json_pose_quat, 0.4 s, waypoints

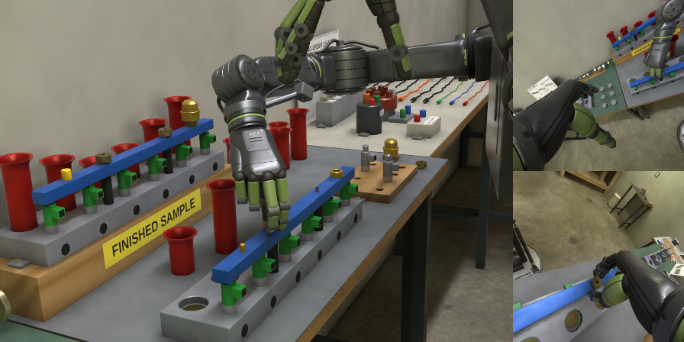R 424 145 129, -2 -1 -100, -46 89 0, 32, tips 15 24 124, 23 70 126, 6 70 125, -10 40 66, -21 39 59. L 282 383 396, 0 0 -100, -100 0 0, 96, tips 15 12 123, 21 -106 124, 4 -106 125, -13 -107 122, -28 -104 102. Base. Camera 197 1100 519, 24 -92 -30, -97 -24 -4
{"right": {"position": [0.424, 0.145, 0.129], "rotation": [0.011, 0.236, -0.972, 0.003], "gripper": 0.032, "thumb": [0.015, 0.024, 0.124], "index": [0.023, 0.070, 0.126], "middle": [0.006, 0.070, 0.125], "ring": [-0.010, 0.040, 0.066], "little": [-0.021, 0.039, 0.059]}, "left": {"position": [0.282, 0.383, 0.396], "rotation": [0.001, 0.707, -0.707, -0.001], "gripper": 0.096, "thumb": [0.015, 0.012, 0.123], "index": [0.021, -0.106, 0.124], "middle": [0.004, -0.106, 0.125], "ring": [-0.013, -0.107, 0.122], "little": [-0.028, -0.104, 0.102]}, "base": [0.000, 0.000, 0.000]}

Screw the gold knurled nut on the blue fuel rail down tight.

{"right": {"position": [0.426, 0.147, 0.129], "rotation": [0.006, 0.550, -0.835, 0.002], "gripper": 0.017, "thumb": [0.015, 0.029, 0.124], "index": [0.024, 0.063, 0.125], "middle": [0.006, 0.061, 0.125]}, "left": {"position": [0.282, 0.384, 0.395]}}
